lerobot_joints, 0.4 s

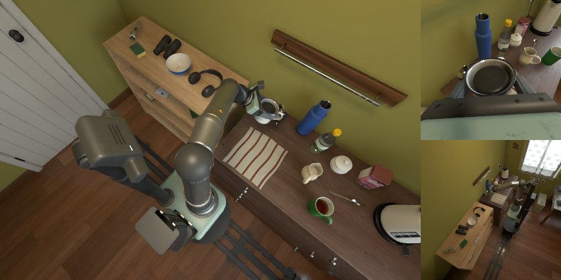R joints -52 0 -30 116 -61 63 95, 501 -3 1105, 49 -64 -59, -73 -67 11, 80. Torso joints 427. Base. Camera -5 -124 1844, 29 27 -92, 65 -76 -2
{"j1.pos": -51.5, "j2.pos": -0.3, "j3.pos": -29.9, "j4.pos": 115.6, "j5.pos": -60.6, "j6.pos": 62.9, "j7.pos": 95.2, "grip.pos": 73, "t1.pos": 427.5, "forward.pos": 0.0, "left.pos": 0.0, "turn_left.pos": 0.0}

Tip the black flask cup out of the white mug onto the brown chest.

{"j1.pos": -41.2, "j2.pos": -1.8, "j3.pos": -38.3, "j4.pos": 111.3, "j5.pos": -43.2, "j6.pos": 62.9, "j7.pos": 73.6, "grip.pos": 63, "t1.pos": 427.5, "forward.pos": 0.0, "left.pos": 0.1, "turn_left.pos": 0.0}
